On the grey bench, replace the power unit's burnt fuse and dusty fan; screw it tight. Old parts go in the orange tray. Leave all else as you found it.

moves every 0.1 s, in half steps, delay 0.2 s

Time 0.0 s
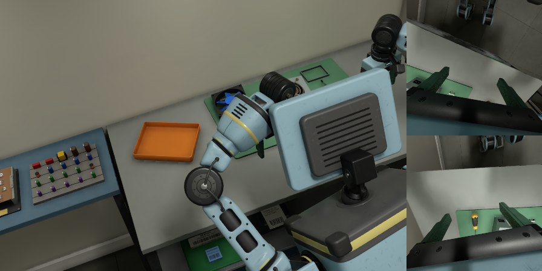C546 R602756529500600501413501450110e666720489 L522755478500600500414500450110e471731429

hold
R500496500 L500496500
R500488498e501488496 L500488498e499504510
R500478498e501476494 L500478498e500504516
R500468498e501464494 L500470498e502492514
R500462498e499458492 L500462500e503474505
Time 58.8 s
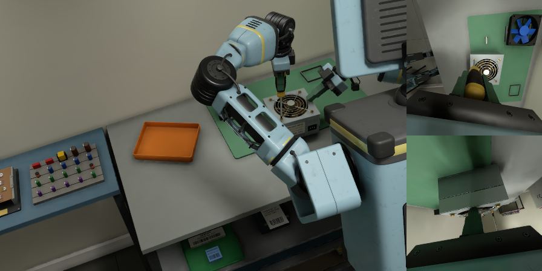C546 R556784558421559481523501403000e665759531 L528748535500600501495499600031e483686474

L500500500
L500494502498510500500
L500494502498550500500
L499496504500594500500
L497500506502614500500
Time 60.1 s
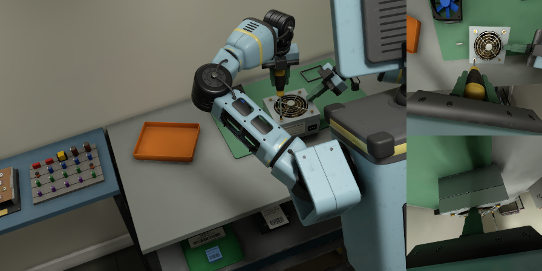C546 R556784558422559481523501403000e665759531 L529747537500600500598500482031e481695478

L504500501500618500500
L504500501500618500500e499510504
L504500501500618500500
L503502496500618500500
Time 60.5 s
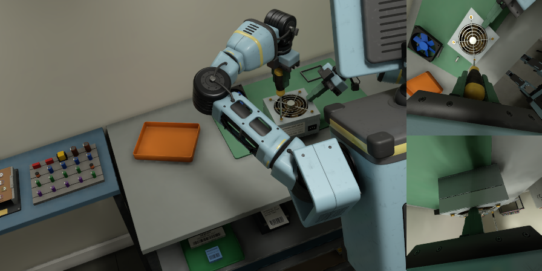C546 R556784558421559481523501403000e665759531 L530747537500600500558500419031e480698478

L501502496500616500500
L498500498500616500500e494508497
L498500498500618500500
L498500498500618500500
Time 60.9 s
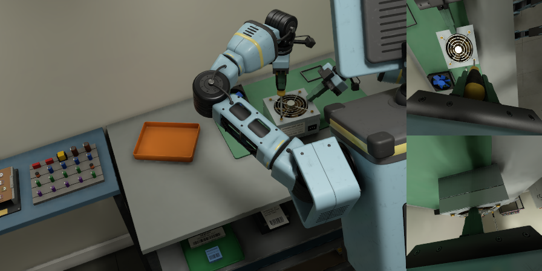C546 R556784558422559481523501403000e665759531 L530747536500600500464500407031e480701479

L498500498502616500500
L496500497502616500500e496510499
L496500499500610500500
L498506500500570502500
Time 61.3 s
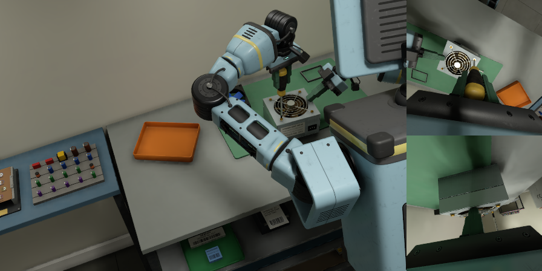C546 R556784558421559481523501403000e665760531 L530747535500600500409500459031e479704479

L500510502500516502500
L502508502500456500500
L501504504498408498500e502488498
L501504504498388500500
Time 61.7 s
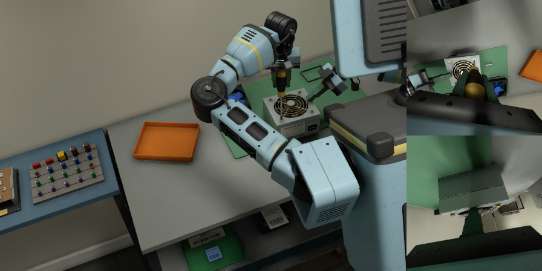C546 R556784558421559481523501403000e665760531 L530748535499600500400499508031e478706479

L501504506498382500500
L501504506500384500500
L499504504500386500500e501486496
L499504506500384500500
